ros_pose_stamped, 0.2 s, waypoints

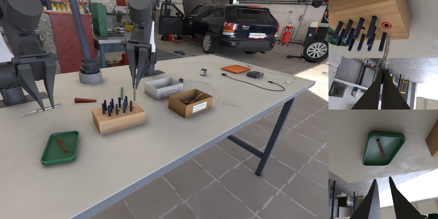R 364 -249 97, 64 2 -77, -1 100 2, 17. L 413 -25 119, 48 -50 -72, 67 74 -7, 5. Camera 840 -310 318, -63 61 -48, 67 74 6
right_pose: {position: {x: 0.3635, y: -0.2487, z: 0.0974}, orientation: {x: -0.002, y: 0.941, z: 0.009, w: 0.338}}
right_gripper: {position: 0.0171}
left_pose: {position: {x: 0.4132, y: -0.0246, z: 0.1191}, orientation: {x: 0.319, y: 0.870, z: -0.164, w: 0.339}}
left_gripper: {position: 0.0050}

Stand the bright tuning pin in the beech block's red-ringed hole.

left_pose: {position: {x: 0.4049, y: -0.0289, z: 0.1153}, orientation: {x: 0.349, y: 0.855, z: -0.152, w: 0.352}}
left_gripper: {position: 0.0000}
